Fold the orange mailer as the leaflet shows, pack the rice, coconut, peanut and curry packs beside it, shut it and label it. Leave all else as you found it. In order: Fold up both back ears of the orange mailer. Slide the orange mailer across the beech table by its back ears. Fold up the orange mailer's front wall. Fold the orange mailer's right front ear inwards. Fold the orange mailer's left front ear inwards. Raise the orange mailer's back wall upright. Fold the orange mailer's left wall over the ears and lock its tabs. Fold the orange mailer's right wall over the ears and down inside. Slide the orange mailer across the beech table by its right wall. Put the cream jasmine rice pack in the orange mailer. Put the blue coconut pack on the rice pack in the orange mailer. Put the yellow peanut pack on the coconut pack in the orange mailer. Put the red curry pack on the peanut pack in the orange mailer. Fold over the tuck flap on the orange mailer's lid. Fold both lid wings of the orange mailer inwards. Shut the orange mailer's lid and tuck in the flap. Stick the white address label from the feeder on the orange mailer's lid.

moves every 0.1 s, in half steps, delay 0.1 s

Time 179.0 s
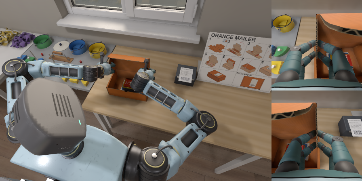C554 R506666396525557579595501469000t519494631i519506631m481507631r481495630e554652311 L452666411520557580597499476000t518505630i519493631m481493631r481505630e367618363

R480524473534500490500e516362519 L496524472534498490500
R484528474531496491500e491302533 L500528470534504490500e529492508
R496532475530496490500e439270547 L502530470534506490500e590404502
R508528479528498488500t499523484i500462471r500533475e391282552 L496528478532506494500e649346482
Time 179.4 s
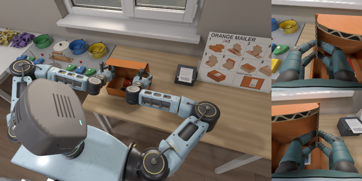C554 R502669392528540587595503468000t519496630i519509631m481506630r481494630e555635314 L451669407520541589598498479000t518505630i519492631m481494631r481506630e368621364

R518520486521500488500e389342540 L489520487527504497500t500479486r500466474e646364473
R519510491511500491500t499522485i500461472m500465473r500535473e415408525 L488510496517502500500e606418473
R514502498505502494500e455456511 L494504501508500503500t500477485m500535473
Re479482505 L499500502
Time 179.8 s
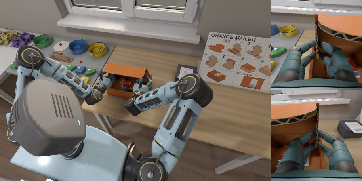C554 R503673389528525593596503471000t519495631i519507630m481506630r481494630e538605322 L450673404525525594597497475000t519505630i519493630m481494630r481506630e391599361

Rt500525483i500464474r500534474 Li500535475
hold
hold
R501498498500500500500t500518490i500473484m500473483r500525484
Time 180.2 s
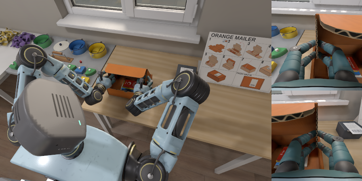C554 R504673389529524593595501470000t519494631i519507631m481506630r481494630e537604322 L450673405525525594597498475000t519505630i519493630m481494631r481506630e391598361

R501498498500498500500t500506497i500492496m500492496r500508496e493492500
R504500498500496500500t500499500i500501500m500501500r500499500e491486499
R502498497498496499500t500497500i500503500m500503500r500496500e490482497
R500498490493498500500t500494500i500505500m500504500r500494500e496482492
R496496482485500504500t500487499i500512499m500511499r500486500e502478484
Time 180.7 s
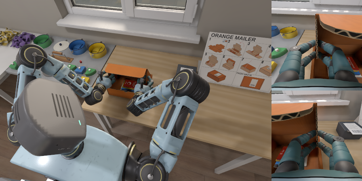C554 R504673389527525593596501472002t519492631i519510631m481510631r481491630e536601321 L450673405525525594597498475000t519505630i519493630m481494631r481506630e391598361

R492492464472502507500t500489500m500512499r500491501e515466469
R488488449459504512500t500495500i500506500m500508499r500495501
R489484440449498512500t500488501i500513501m500514500r500488501e545456434
R495482439445488514500t500483500i500517500m500516500r500482500e575476414
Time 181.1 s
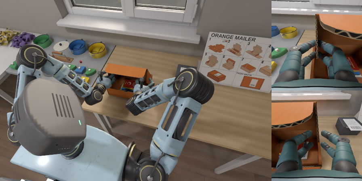C554 R503672383527541587596500471022t519481631i519519631m481521631r481482631e540595314 L450673405524525594597498475000t519505630i519493630m481494631r481506630e391598361

R516478447447468511500i500515500e615510383
R536474457452450507500e636544357
R554462470458434504500t500497500i500504500m500504500e629568344
R559450481464426501500r500498500e602582357
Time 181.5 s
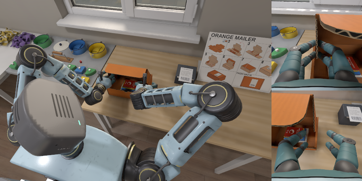C554 R506670374510567573599498489054t519464631i519535631m481535631r481465631e560599293 L450673405524525594597499475000t519505630i519493630m481494631r481506630e391598361

R560436489468422499500e571584389 Lt500475484
R557430497471422496500e542568436
R531428512469424485500
R499428529468426476500
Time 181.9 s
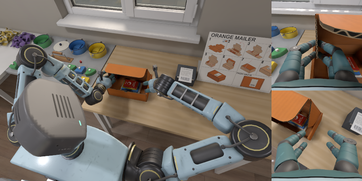C554 R515661372485579559596498527055t519464631i519536631m481536631r481464631e568609279 L450673405524525594597499475000t519505630i519493630m481494631r481506630e391598361

R471428543468428466500
R456430550468430462500
R441440551470434463500
R423450551472438464500
